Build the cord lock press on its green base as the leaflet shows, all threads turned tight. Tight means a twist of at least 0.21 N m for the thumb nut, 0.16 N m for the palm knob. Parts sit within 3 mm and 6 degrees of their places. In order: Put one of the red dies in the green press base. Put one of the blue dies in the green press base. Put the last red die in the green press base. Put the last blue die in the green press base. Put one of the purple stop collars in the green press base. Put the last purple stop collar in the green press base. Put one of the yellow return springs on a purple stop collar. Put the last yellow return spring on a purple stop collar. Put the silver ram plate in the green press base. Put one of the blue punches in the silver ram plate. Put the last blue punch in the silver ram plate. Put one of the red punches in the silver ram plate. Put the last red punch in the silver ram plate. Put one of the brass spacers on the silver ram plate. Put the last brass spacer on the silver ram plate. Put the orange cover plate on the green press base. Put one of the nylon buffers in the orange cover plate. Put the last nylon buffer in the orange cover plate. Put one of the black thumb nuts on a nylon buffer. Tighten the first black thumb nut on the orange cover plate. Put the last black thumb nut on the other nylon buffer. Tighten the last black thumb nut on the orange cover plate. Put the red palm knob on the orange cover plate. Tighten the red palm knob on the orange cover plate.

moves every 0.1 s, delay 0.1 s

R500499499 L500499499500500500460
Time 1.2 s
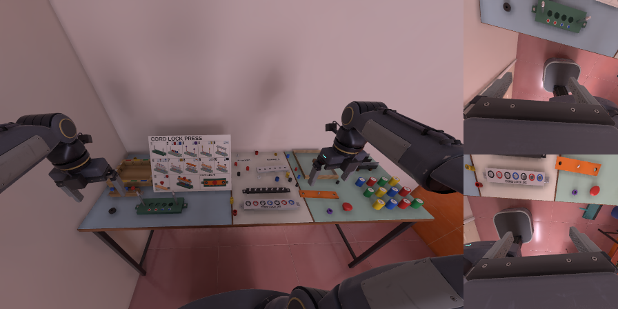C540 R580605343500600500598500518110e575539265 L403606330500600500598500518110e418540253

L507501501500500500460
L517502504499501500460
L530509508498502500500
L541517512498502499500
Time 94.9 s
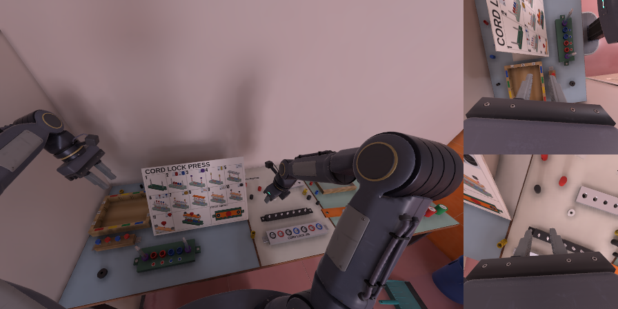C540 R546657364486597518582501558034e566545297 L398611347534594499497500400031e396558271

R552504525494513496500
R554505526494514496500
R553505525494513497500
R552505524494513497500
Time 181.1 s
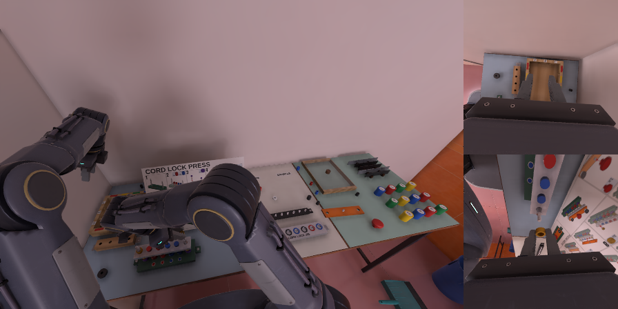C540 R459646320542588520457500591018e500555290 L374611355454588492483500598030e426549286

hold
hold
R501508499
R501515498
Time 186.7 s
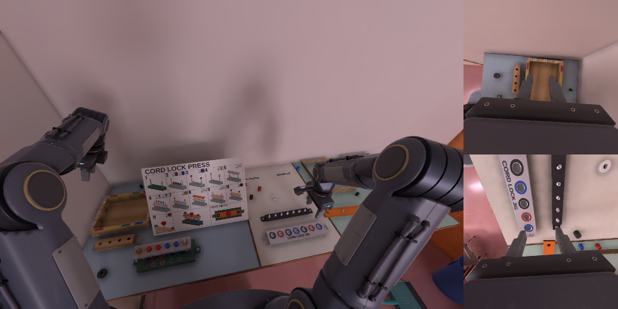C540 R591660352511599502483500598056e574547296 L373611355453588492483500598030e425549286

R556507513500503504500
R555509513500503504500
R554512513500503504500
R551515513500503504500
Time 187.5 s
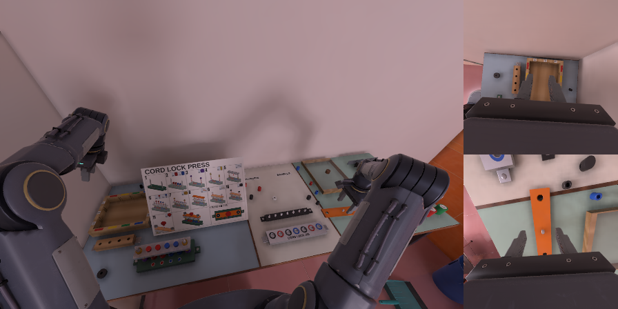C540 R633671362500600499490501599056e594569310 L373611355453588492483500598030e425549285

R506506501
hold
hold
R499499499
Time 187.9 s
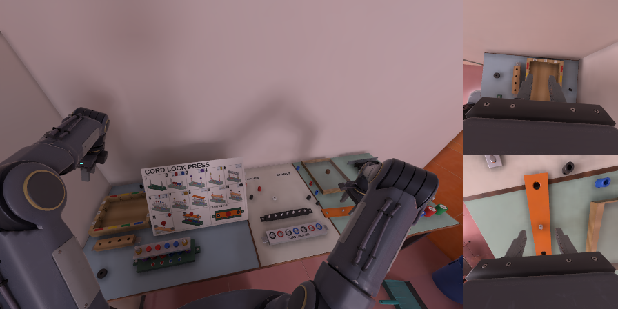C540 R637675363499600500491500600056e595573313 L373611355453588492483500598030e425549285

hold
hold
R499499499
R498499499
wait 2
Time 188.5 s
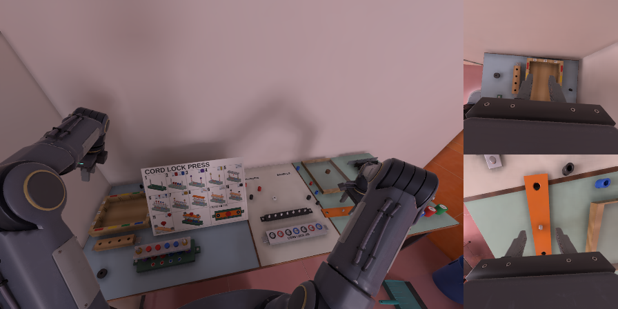C540 R636675363500600500491500600056e595573313 L373611355453588492483500598030e425549285

hold
R498507500
R497515500
R497519500
R498516499
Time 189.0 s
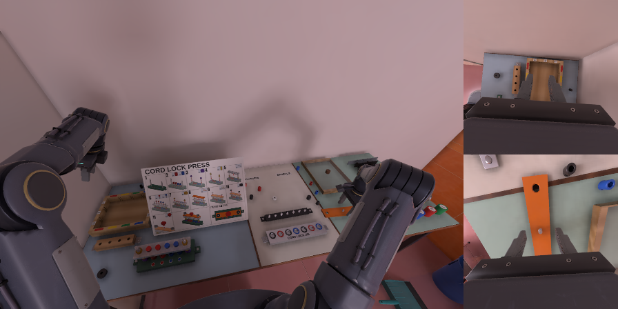C540 R636679363500600500491500600056e596574314 L373611355453588492483500598030e425549285

R499511499
R500507499
hold
hold
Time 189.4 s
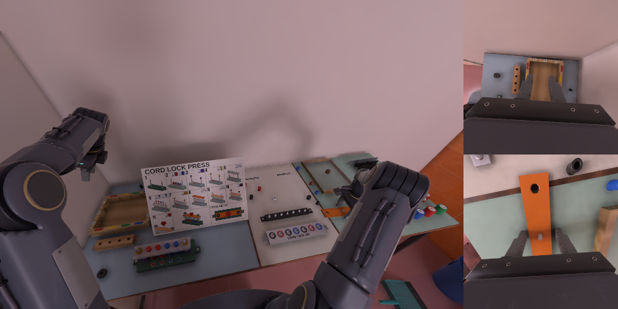C540 R636684363500600500491500600056e596577315 L373611355453588492483500598030e425549285

R499499499500499500460
R499499499500499500460
R499499499500500500460
hold
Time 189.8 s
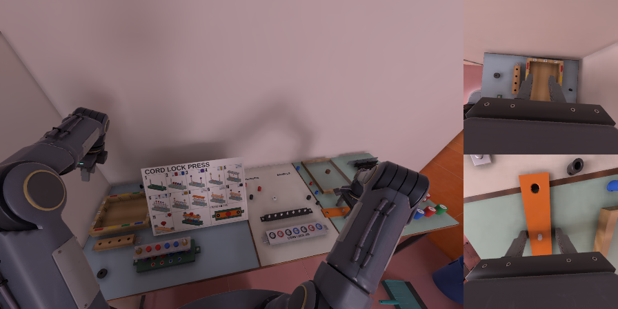C540 R636684363500600500490500600056e597577315 L373611355453588492483500598030e425549285

hold
R500499499500500500460
R500499499500500500490
R499499499500500500490
R499499499500500500490
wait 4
R500487499
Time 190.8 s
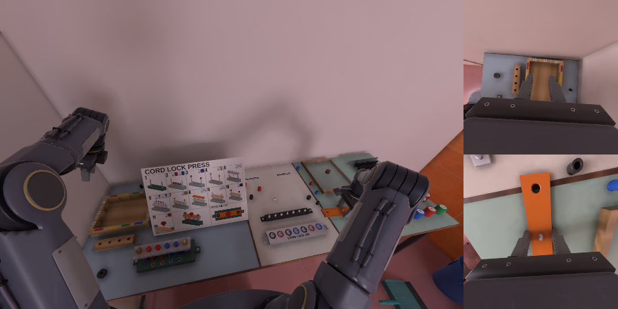C540 R636684363500600500491500600041e597577315 L373611355453588492483500598030e425549285

R497474498
R486462496
R472459492
R460459490
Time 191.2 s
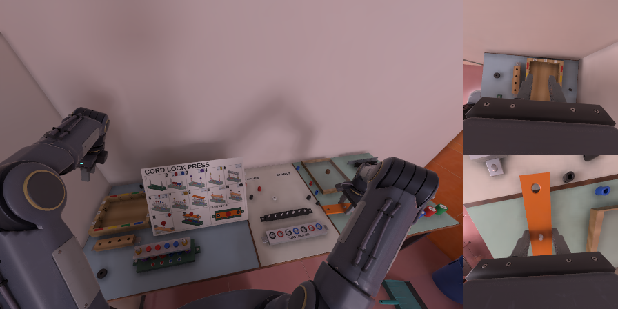C540 R632674362500600500490500600041e594572313 L373611355453588492483500598030e425549285

R456465489
R452471488500499500500
R449475487
R447480486
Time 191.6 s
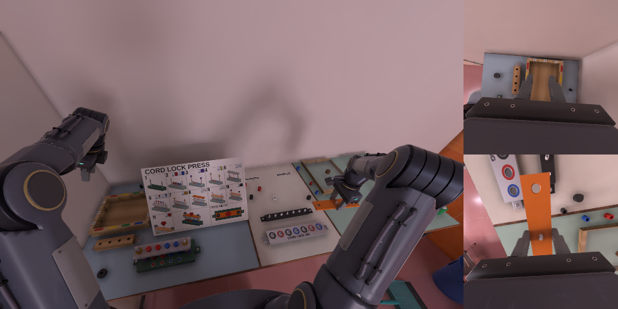C540 R614661358500600500490500599041e585557304 L373611355453588492483500598030e425549285

R446485486
R445490486
R444492486500499500500
R444494486
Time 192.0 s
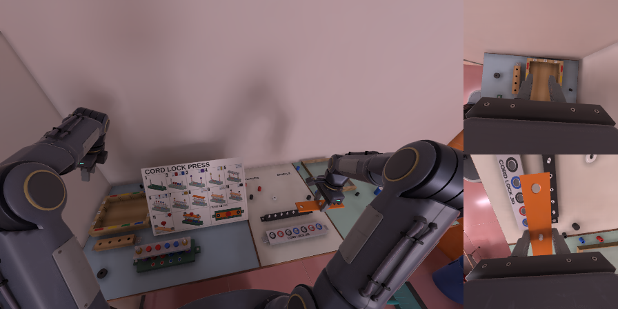C540 R591655353500600500490500599041e578548295 L373611355453588492483500598030e425549285

R445495485
R445496485500499501500
R444496486
R444496486499499500500
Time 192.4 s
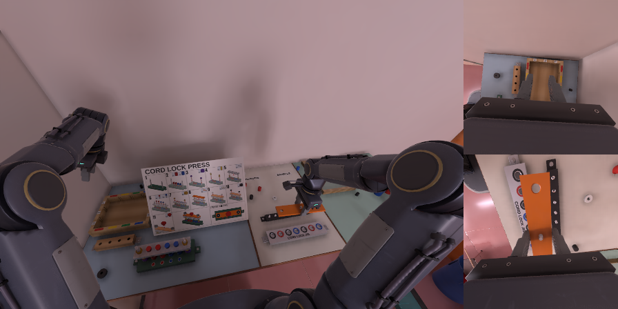C540 R569654347500600501488499599041e573543289 L373611355453588492483500598030e425549286

R444496486
R444496485500499500500
R444496485
R445496485500499501500e482497505
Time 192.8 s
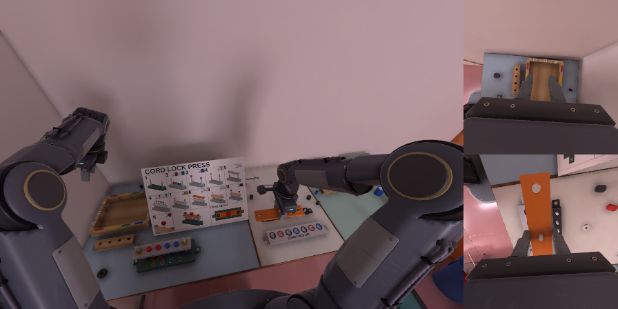C540 R546652342501600500487500599041e569542288 L374611355453588492483500598030e426549286

R445496486
R444496485
R445496485
R445495486500499500500
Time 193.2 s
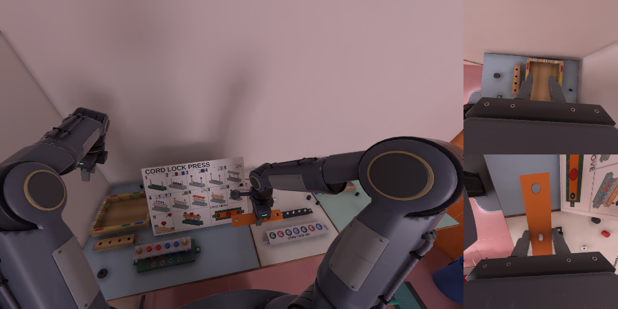C540 R523651336500600500486500599041e561541290 L374611355453588492483500598030e426549286

R444495486
R444496486
R445496486500499501500
R445496486
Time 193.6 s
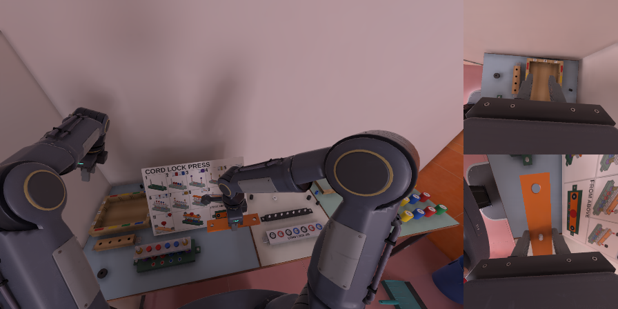C540 R500650331501600500485500599041e550541294 L374611355453588492483500598030e426549286

R445496485500499501500
R445496485
R446496486500499500500
R444497486
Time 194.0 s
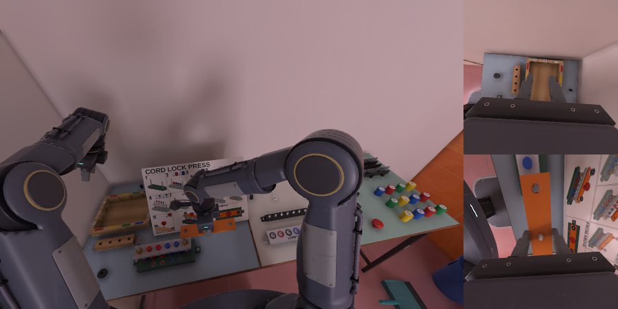C540 R477649325500600500484500599041e536543297 L374611355453588492483500598030e426549286

R445498486
R446499486500499501500
R447500486
R453503488
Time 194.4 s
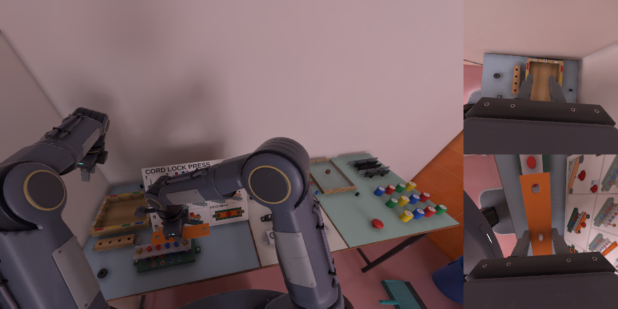C540 R454648320500600500483500599041e520548299 L374611355453588492483500598030e426549285

R462505490
R473506492
R484506495
R493504498
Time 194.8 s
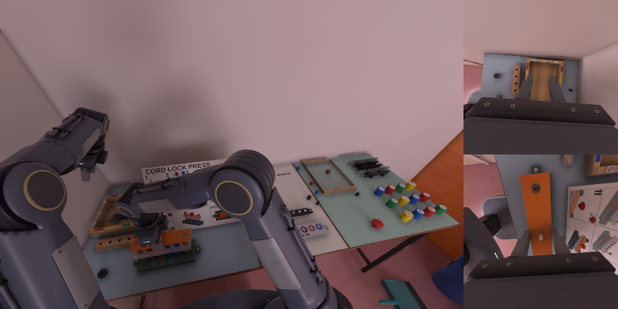C540 R440651316500600500483500599041e507554298 L374611355454588492483500598030e426549286

hold
hold
R501498499501499500500
hold
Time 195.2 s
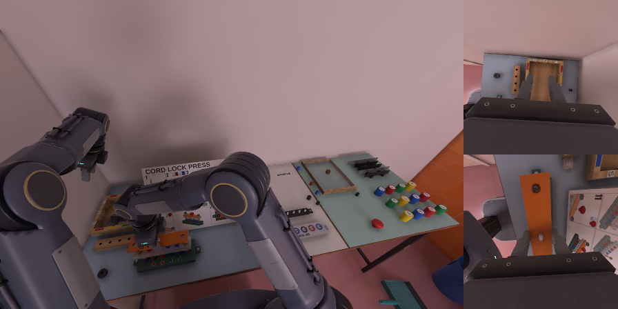C540 R438652316500600500483500599041e505556298 L374611355453588492483500598030e426549285

R501499499500500500500
hold
R502504499
R502508498500499501500
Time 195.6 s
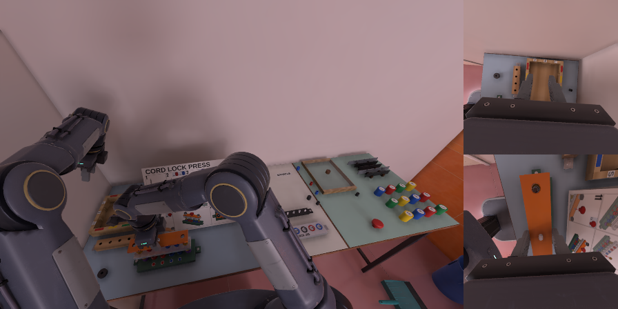C540 R438652316500600500482500598041e505556298 L374611355454588492483500598030e426549286

R502514499e495504500
R501517499
R501516499
R501511499
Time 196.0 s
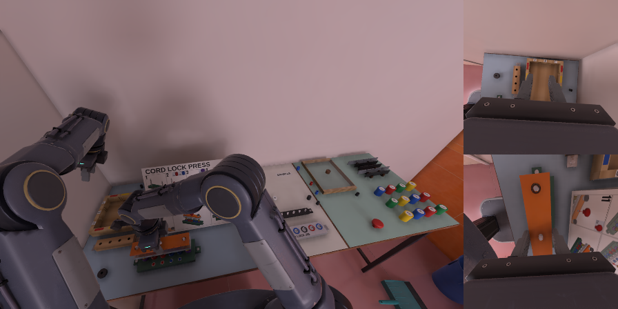C540 R438658315499600500481500598041e503557298 L374611355454588492483500598030e426549286

R501506499
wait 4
R501499500500500500511
hold
hold
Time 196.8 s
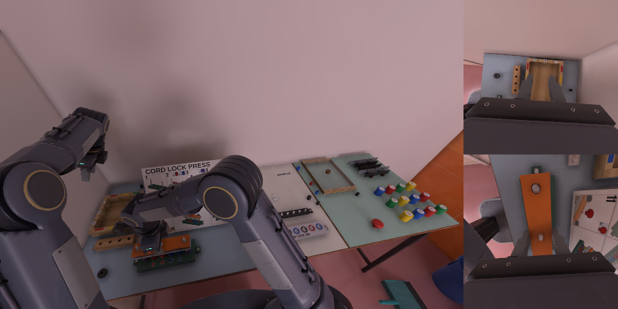C540 R439661315499600500482500598041e502558299 L374611355454588492483500598030e426549286

hold
R501500499
hold
hold
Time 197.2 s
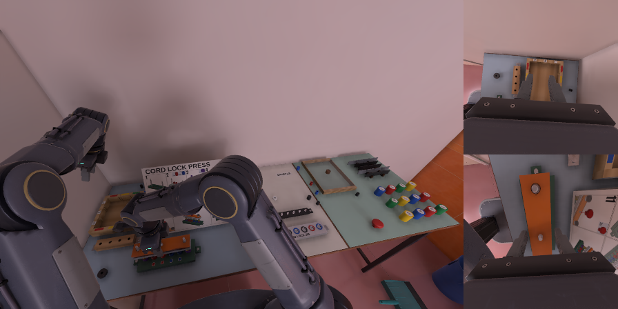C540 R438661316499600500482500598052e502558299 L374611355454588492483500598030e426549286

hold
hold
hold
R503499499
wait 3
R505489501
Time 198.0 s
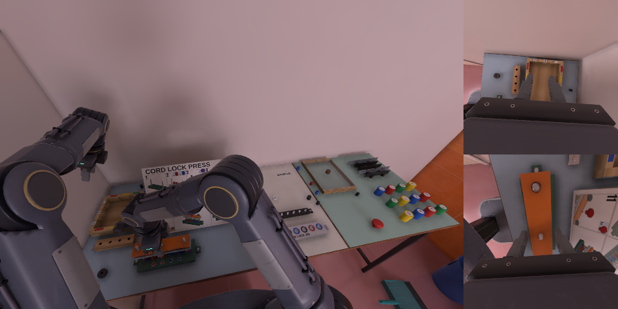C540 R439661315499600500482500598052e502558299 L374611355454588492483500598030e426549286

R511479504500501500483
R524474510500505500500
R537477514500508500500
R548482518500512500500
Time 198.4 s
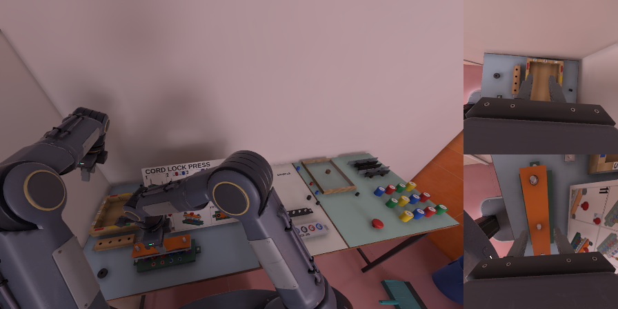C540 R443654317499600500484500599044e508554299 L374611355454588492483500598030e426549286

R552489517500515500500
R555495517500517500500
R554499516500518500500
R554503516500518499500
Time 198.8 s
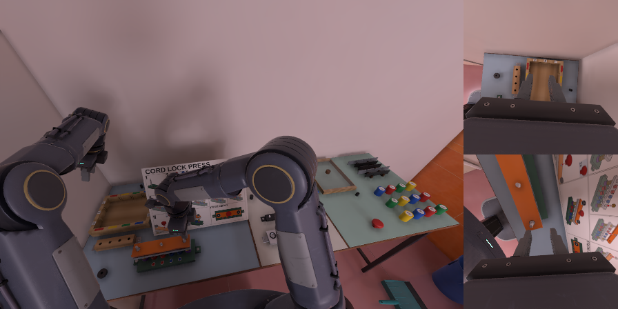C540 R464649325499600500504500600035e523546298 L374611355454588492483500598030e426549286

R555506516500519499500
R554507516500519500500
R554507516500519500500
R554507516500519499500
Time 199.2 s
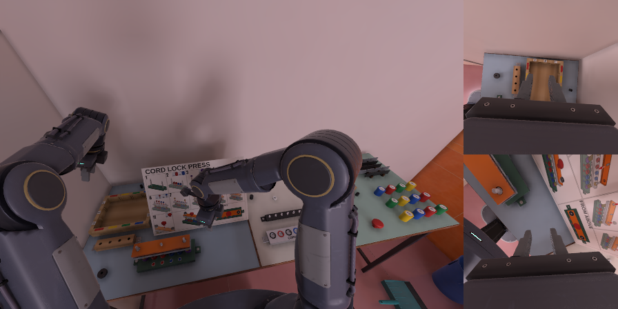C540 R486651332499600500531500595035e536543297 L374611355454588492483500598030e426549286

R554507516500519499500
R554507516500519499500
R553508517500519500500
R552508518500519500500
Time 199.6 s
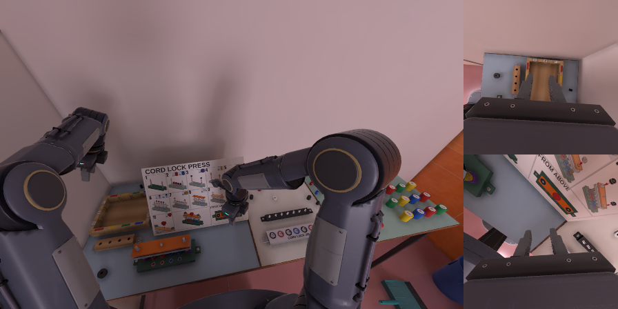C540 R507655338499600500555500583035e546542296 L374611355453588492483500598030e426549286

R549508520501519499500
R547507523501520499500
R545507527500520500500e505506512
R542507530500519500500
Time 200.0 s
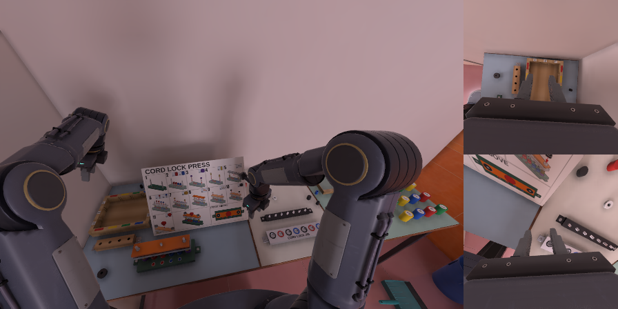C540 R528658347500600500576500565035e552543298 L374611355453588492483500598030e426549286

R537508533500518499500
R534508539500519499500
R529509544500519500500
R526513546501518500500
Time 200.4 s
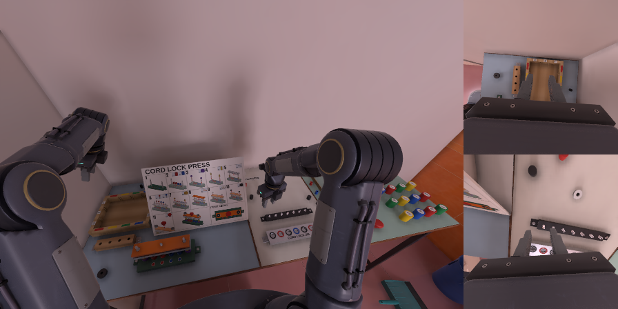C540 R543661361500600500591500542035e553548306 L374611355453588492483500598030e426549285

R525518542501515500500
R523521534501511500500
R519522524500508500500
R514519515
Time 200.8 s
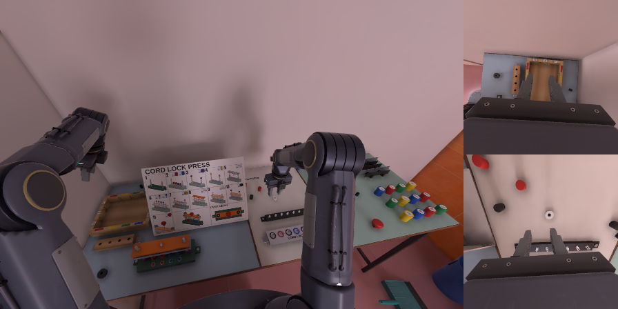C540 R554668378500600500598500521035e554558319 L374611355453588492483500599030e426549285

R510515508
R505508503
hold
hold
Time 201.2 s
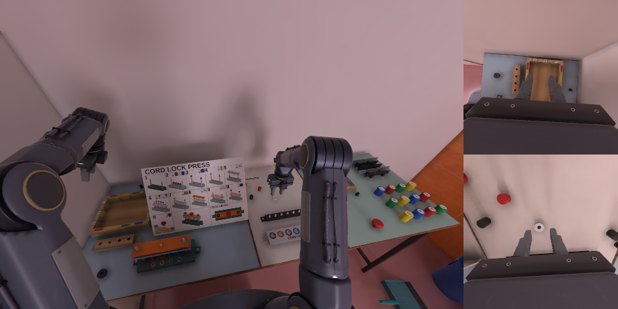C540 R558675383500600499598500518035e555564325 L374611355453588492483500598030e425549285

L500499499
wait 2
R499499499
hold
R499499499
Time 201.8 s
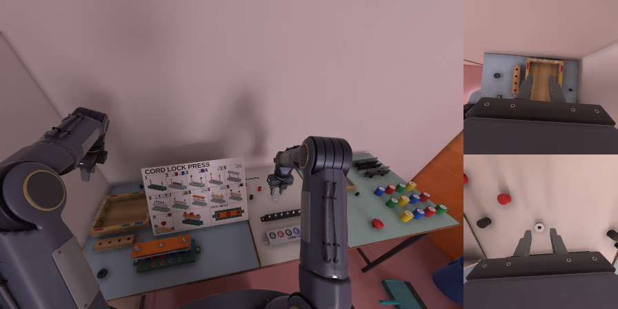C540 R558675383500600500598500518035e555564325 L374611355453588492483500598030e426549285

hold
hold
R499507499
R499515499
R500519499
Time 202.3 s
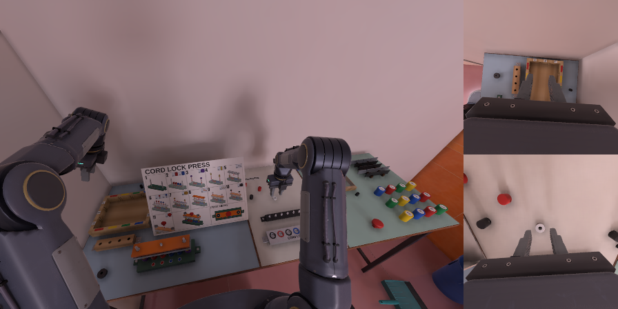C540 R558677383500600500598500518035e554564325 L374611355453588492483500598030e426549285

R500517499
R500512499
R500507499
R500503499
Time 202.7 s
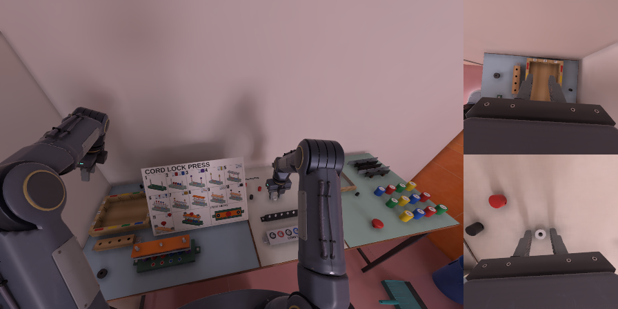C540 R558683383500600500598500518035e554568328 L374611355453588492483500598030e426549285

hold
hold
R500499499500501500465
hold
hold
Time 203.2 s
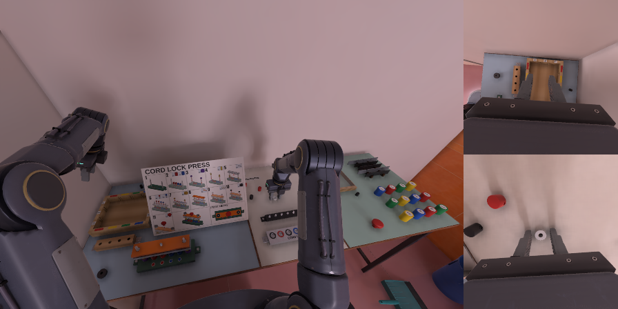C540 R558684383500600500598500517035e554569329 L374611355453588492483500598030e426549285

hold
hold
hold
hold
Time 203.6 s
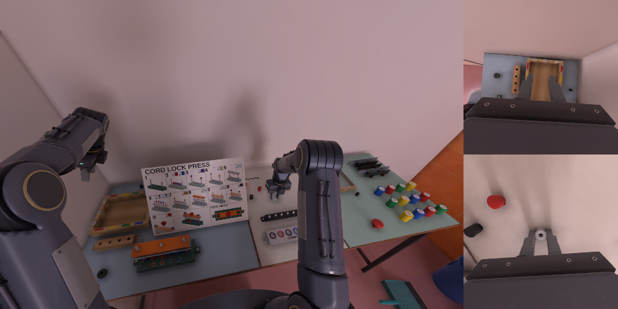C540 R558684383500600500598500517021e554569329 L374611355453588492483500598030e426549285

hold
R500488498
R497476497
R487466491
R476462484
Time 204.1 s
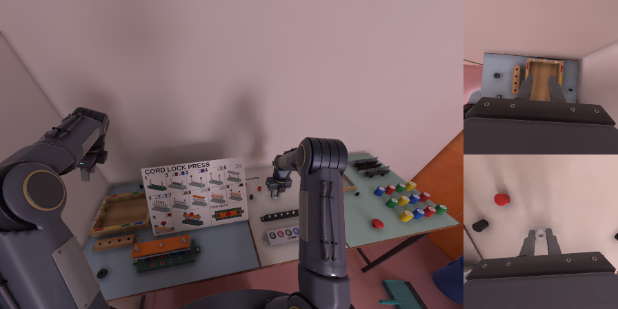C540 R557678382500600500598500517021e554566326 L374611355453588492483500598030e425549285

R467462478
R464464476
R461468474
R460472473
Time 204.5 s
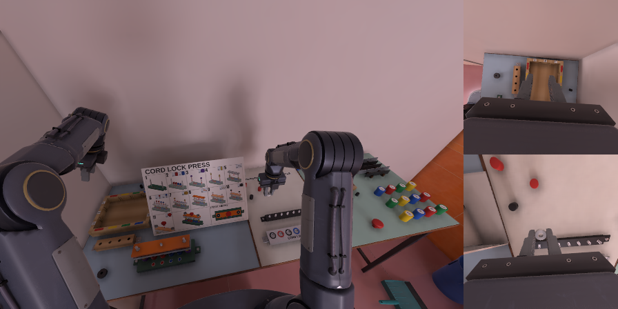C540 R543663373500600500598500517021e550554316 L374611355453588492483500598030e426549285

R457476471
R456481471500500500500
R455485470
R454487469
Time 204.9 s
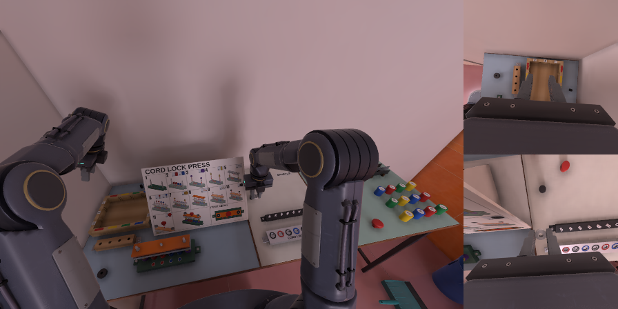C540 R525654362500600500598500517021e544546305 L374611355453588492483500598030e426549285

R454488469
R454490470
R452491469e479495484
R454492469
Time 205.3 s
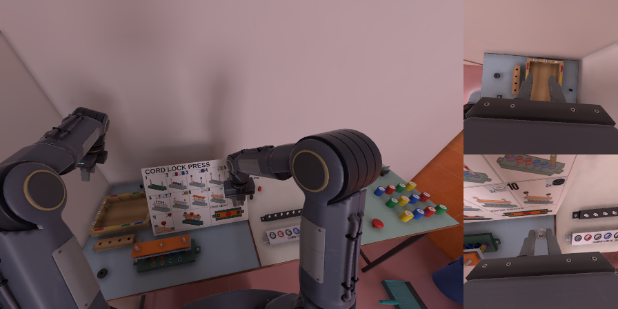C540 R506649350500600500598500517021e538543297 L374611355453588492483500598030e426549285

R455491469
R454491469
R453491469
R454493469
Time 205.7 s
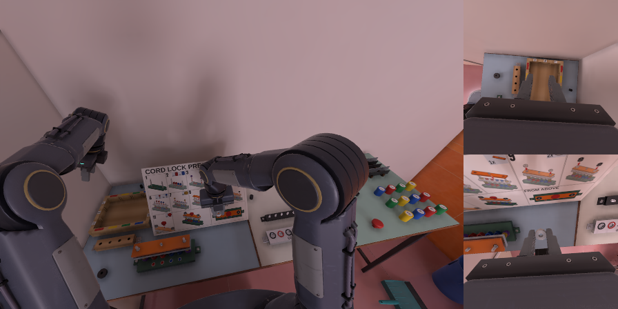C540 R487646337500600500598500517021e530541291 L374611355453588492483500598030e426549286

R453494469
R455496470
R461499474
R467502477
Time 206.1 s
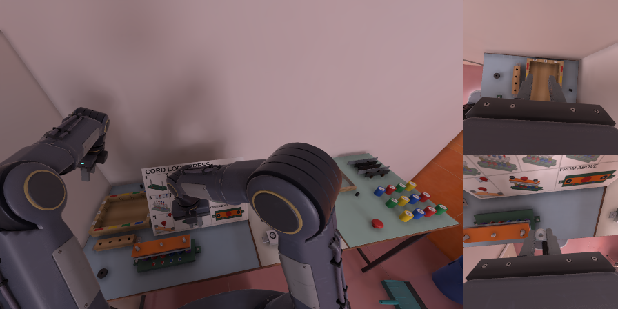C540 R468644325500600500598500517021e521542286 L374611355453588492483500598030e426549286

R477505484
R485506489
R494504495
hold
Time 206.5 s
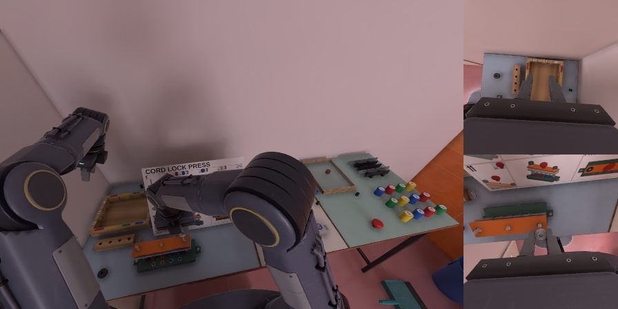C540 R459646319500600500598500517021e514544283 L374611355454588492483500598030e426549286

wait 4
R502499499
hold
hold
hold
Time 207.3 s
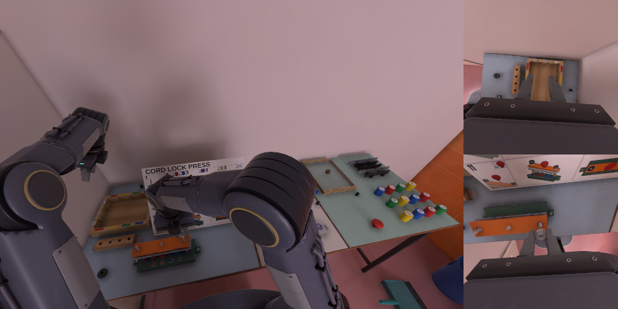C540 R459646319500600500598500517021e514545283 L374611355454588492483500598030e426549286

R501508499
R502515499
R502517499
R501515499
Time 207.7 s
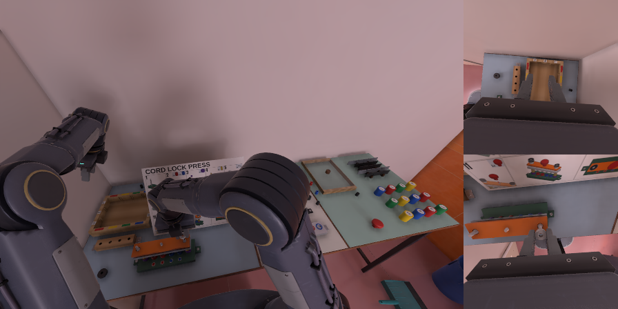C540 R459650319500600500598500517021e512545284 L374611355454588492483500598030e426549286

R501513499
R501513499
R502512499
R502511499
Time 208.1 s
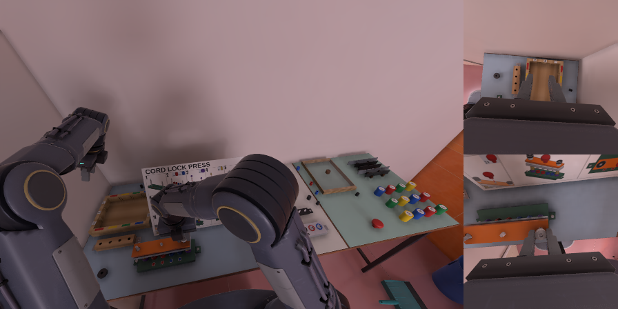C540 R459656319500600500598500517021e510547286 L374611355454588492483500598030e426549286

R502506499
hold
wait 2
R502499499500500499511
hold
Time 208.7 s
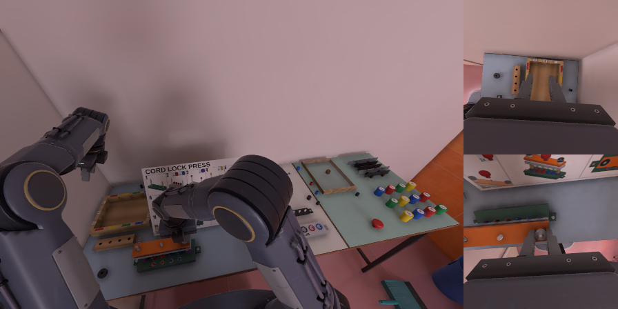C540 R459658319500600500598500517021e508548286 L374611355454588492483500598030e426549286

hold
hold
hold
hold
hold
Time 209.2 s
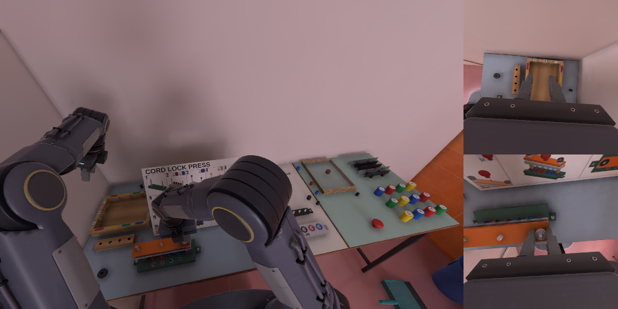C540 R459658319500600500598500517023e508548286 L374611355454588492483500598030e426549286

hold
hold
hold
R501488500 L503492494
R503475503500500501504 L506486487
